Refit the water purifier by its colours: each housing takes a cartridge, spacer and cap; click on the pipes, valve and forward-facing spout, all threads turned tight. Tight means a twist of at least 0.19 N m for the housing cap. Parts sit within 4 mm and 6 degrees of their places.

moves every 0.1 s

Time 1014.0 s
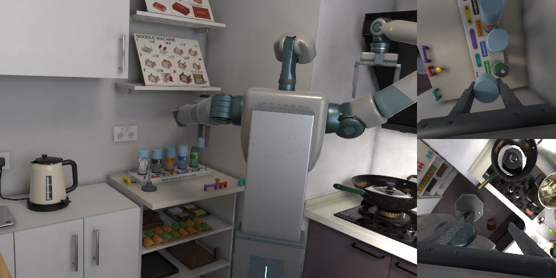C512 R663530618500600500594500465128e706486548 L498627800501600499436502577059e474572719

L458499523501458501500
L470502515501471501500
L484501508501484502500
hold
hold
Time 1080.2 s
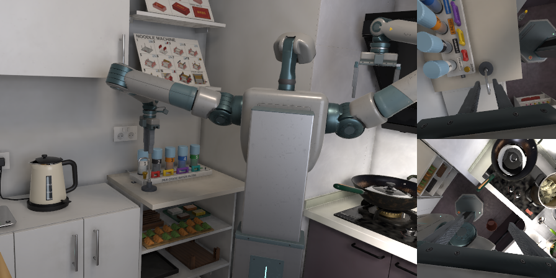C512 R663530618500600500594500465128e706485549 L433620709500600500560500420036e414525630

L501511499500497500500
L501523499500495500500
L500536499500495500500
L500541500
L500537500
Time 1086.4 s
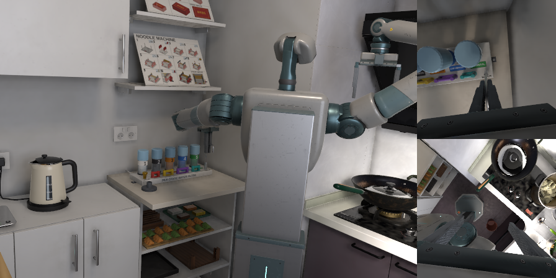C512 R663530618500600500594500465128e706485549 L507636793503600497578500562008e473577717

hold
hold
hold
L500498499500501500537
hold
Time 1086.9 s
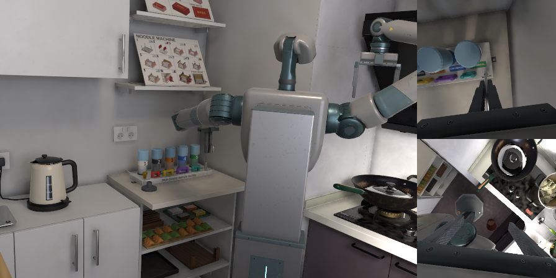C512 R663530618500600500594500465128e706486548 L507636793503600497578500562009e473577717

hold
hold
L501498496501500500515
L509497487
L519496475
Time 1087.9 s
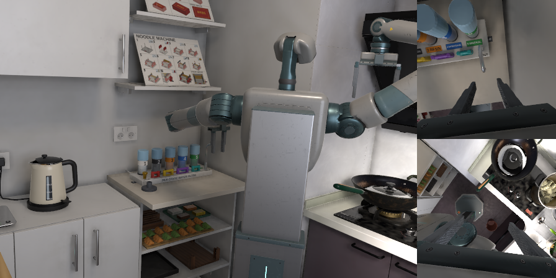C512 R663530618500600500594500465128e706485548 L524629772502600499579499561060e465577713

L538469450498500499500e495475504
L530472460e499475506
L522477470e501477506
L512486483e501484504
L505493492
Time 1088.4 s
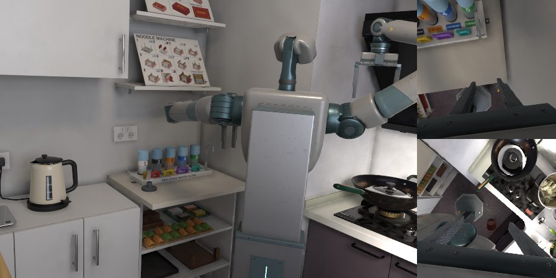C512 R663530618500600500594500465128e706486548 L536618756502600498579500561060e463567714

hold
hold
L487502496500505500482
L472506492500511500500
L453512488500518500500
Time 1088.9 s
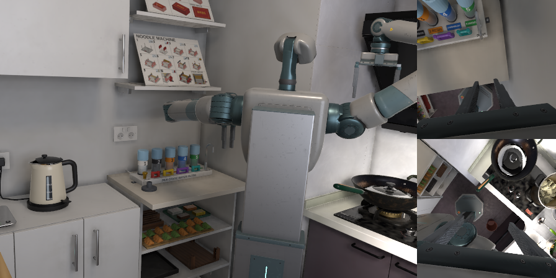C512 R664530618500600500594500465128e706486548 L533619755502600497582500557042e460567712

L440516485500524500500
L431519483501527500500
L429519482501528500500
L428520482501528501500
L429519482501528501500
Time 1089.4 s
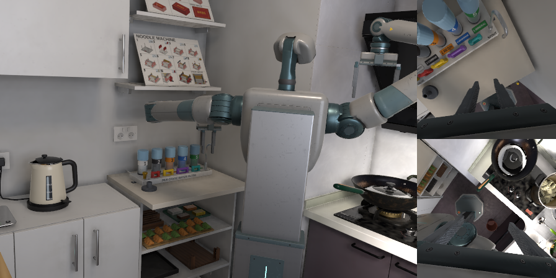C512 R663530618500600500594500465128e706486548 L504627749501600497598499521042e439566695

L429519482501528500500
L429519482501529500500
L429519481501530500500
L429518481501530501500
L429517481501530500500
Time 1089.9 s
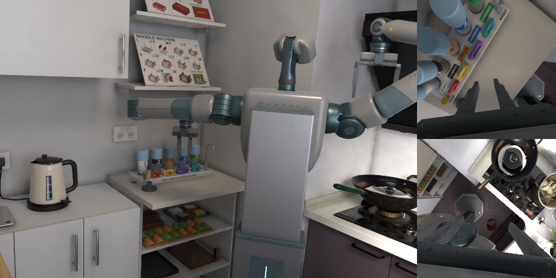C512 R663530618500600500594500465128e706486549 L472636741500600498597499477042e424561673

L430517482501530500500
L430517482501530500500
L430517483501530500500
L432517483501529500500
L437515485501526500500
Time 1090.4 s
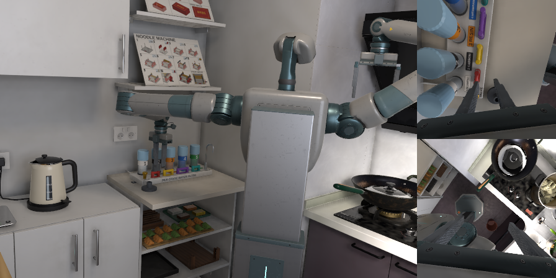C512 R663530618500600500594500465128e706485549 L441644734501600499577499437042e416553657

L450512488501521501500
L464508492501516501500
L479504495
L491501497500504500500
hold
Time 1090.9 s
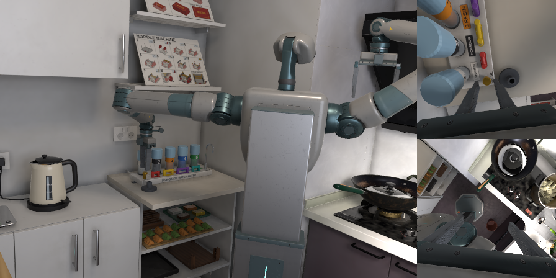C512 R663530618500600500594500465128e706485549 L425648731500600500562500421042e415550652

hold
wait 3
L502498499
L503498499
hold
hold
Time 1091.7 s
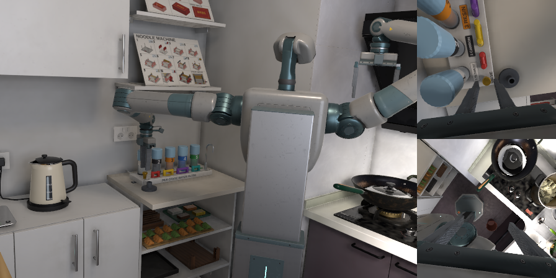C512 R663530618500600500594500465128e706485549 L426648731500600500561500421042e415551653

hold
L501508499
L501517498
L501521498
L500518498
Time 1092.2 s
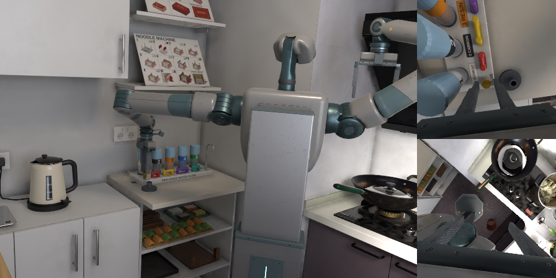C512 R663530618500600500594500465128e706485549 L426654731501600500561499421042e416552654

L500513499
L500509499
L501505499
hold
hold
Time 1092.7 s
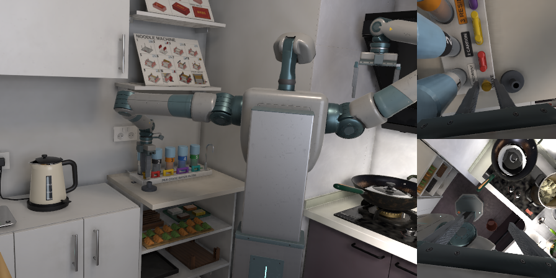C512 R663530618500600500594500465128e706485549 L426658731500600500562500421042e416554655

hold
L501498498500500500460
L501498498500500500460
L501498499500500501470
hold
L501497499
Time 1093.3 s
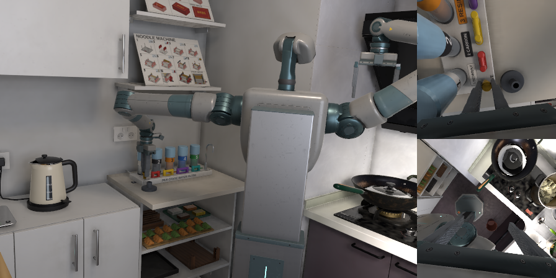C512 R663530618500600500594500465128e706485549 L426658731500600500562500421026e416554655

L501495499
L500492499
L500489499
L500486499501500500500
L500484499
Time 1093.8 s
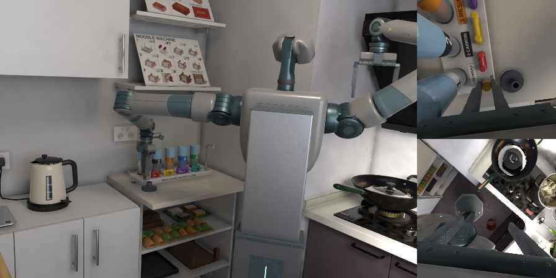C512 R662530619500600500594500465128e706486549 L426657731500600499561499421026e416553655

L499483500
L499485500
hold
L499498500
hold
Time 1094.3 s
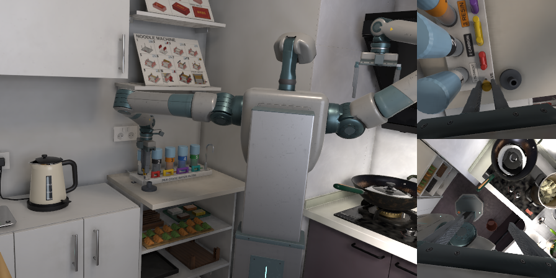C512 R663530618500600500594500465128e706485549 L426653731500600500562500421026e416552654

hold
hold
hold
hold
L501499499498500499500
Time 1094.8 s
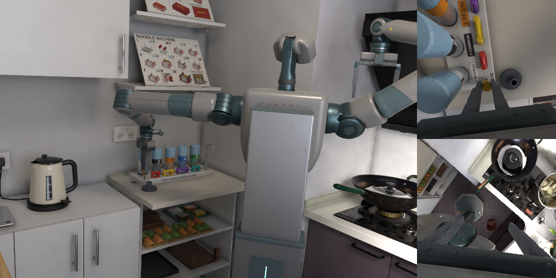C512 R663530618500600500594500465128e706485549 L425653731500600500562500421026e415552654

L502499499496500497500
L502499500495500496500
L502500499495500497500
L502501499497500498500
L501502498
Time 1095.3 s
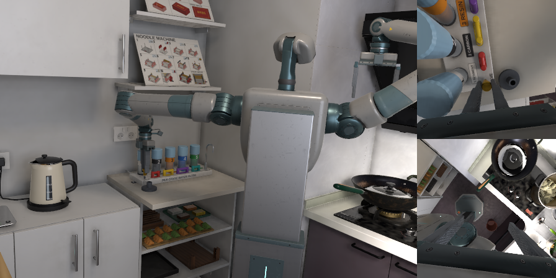C512 R663530618500600500594500465128e706485549 L426653732504600494561493421026e417554657

L501502498
L501503498
L501503499
L501504499
L501504499
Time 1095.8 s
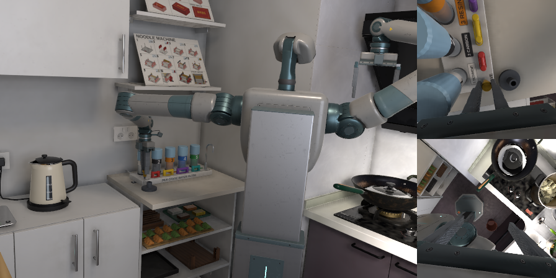C512 R663530618500600500594500465128e706485549 L426655731505600494561492421026e417555657

L500504499
L501503499
L501504499
hold
hold
hold
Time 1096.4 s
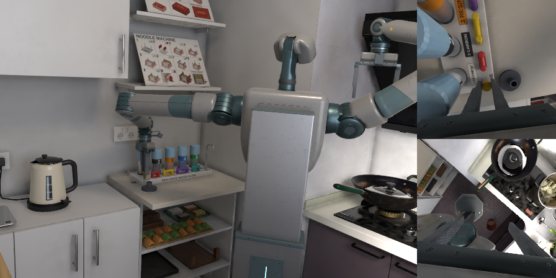C512 R663530618500600500594500465128e706485549 L426656731504600494562493422026e417555658

L500501499500500500516
L500500499
hold
L501497500
L501490499502500501500
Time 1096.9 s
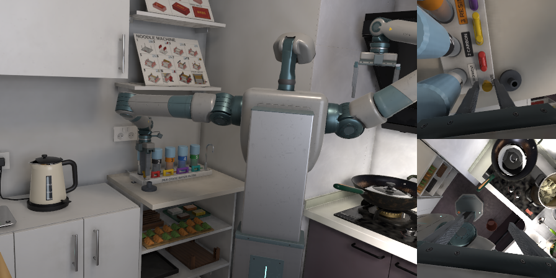C512 R663530618500600500594500465128e706485549 L426656732504600494562492422042e417555658

L501484499504500502500
L500480499505500503500
L500481499505500504500
L500487499
L500493499
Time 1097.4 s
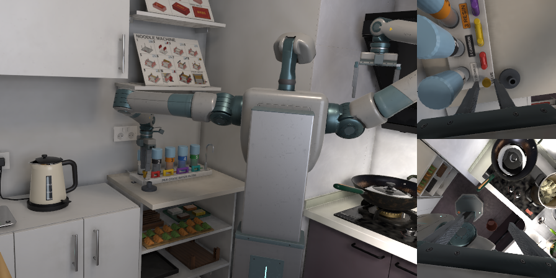C512 R663530618500600500594500465128e706485549 L426650732500600500562500421042e415551653

hold
hold
hold
L501498499500500500460
L501499499500500500460
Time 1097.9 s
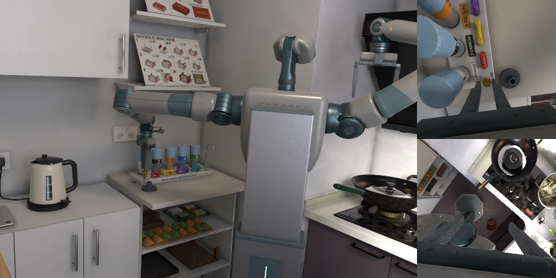C512 R663530618500600500594500465128e706485549 L425649732500600500562500421015e415551653

L501501499500500500470
L501504499
L501506499
L500508499
L500509498
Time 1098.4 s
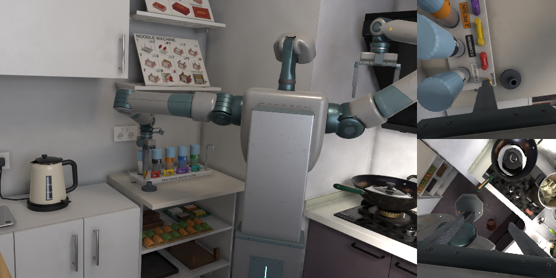C512 R663530618500600500594500465128e706485549 L426651732500600500562500421000e416552654

L500513497
L500515498
L500518498
L500518498
hold
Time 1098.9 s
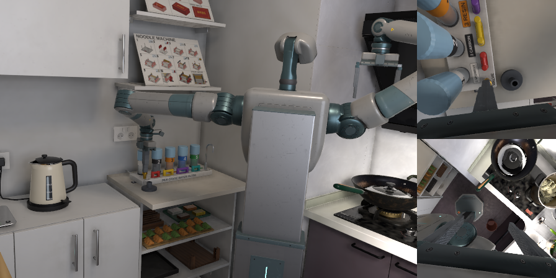C512 R664530617500600500594500465128e706485549 L426653732500600501562501421000e416553655

L500509497
L500503497
L500497497
L500492497500500500540
L500487498500500500540
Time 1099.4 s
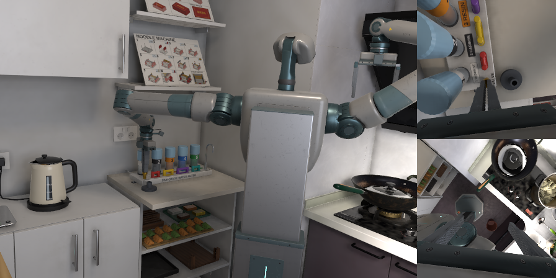C512 R663530619500600500594500465128e706485549 L425652732500600500562500421021e416552654

L501485498500500500536
L502489498
hold
hold
L500499500
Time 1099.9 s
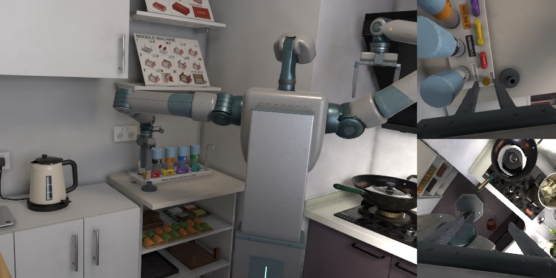C512 R663530618500600500594500465128e706485549 L426649732500600500562500421042e415551653

hold
hold
hold
L508488494
L517477488
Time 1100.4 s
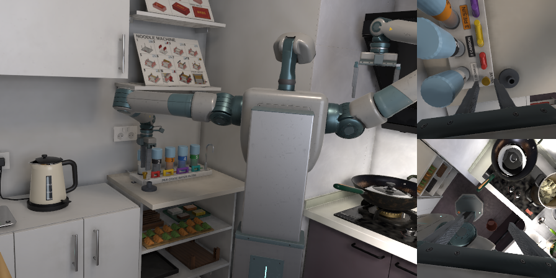C512 R663530618500600500594500465128e706485549 L427647731500600500562500421042e415551653

Re501500500 L533469477e495485478
L548467467501501500523e495484475
L561469463e496487478
L567472462500503499500
L570475466499504499500
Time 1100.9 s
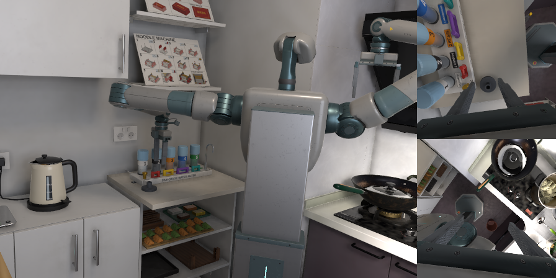C512 R663530618500600500594500465128e706485549 L449634717500600501560501420065e413544644

L568477470499505499500
L558481477499505499500
L544485484499505499500
L527491491
hold
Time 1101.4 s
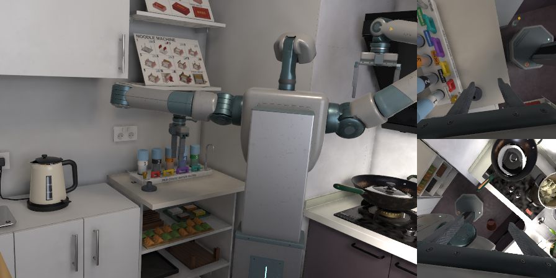C512 R663530618500600500594500465128e706485549 L470627709500600500555500416065e414545646

hold
hold
L500500498500500500500
hold
hold
L501499499
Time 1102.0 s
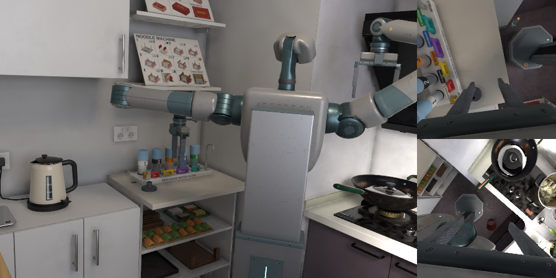C512 R663530618500600500594500465128e706485549 L470627709500600500555500416065e414545647

hold
hold
hold
hold
hold
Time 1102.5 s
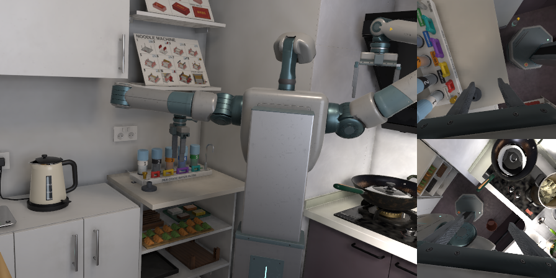C512 R663530618500600500594500465128e706485549 L470627709500600500555500416065e414545647

hold
hold
hold
hold
hold
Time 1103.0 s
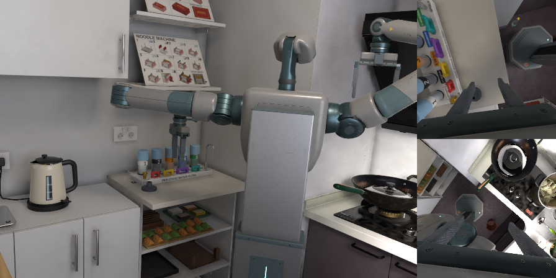C512 R663530618500600500594500465128e706485549 L470627709500600500555500416065e414545647

done
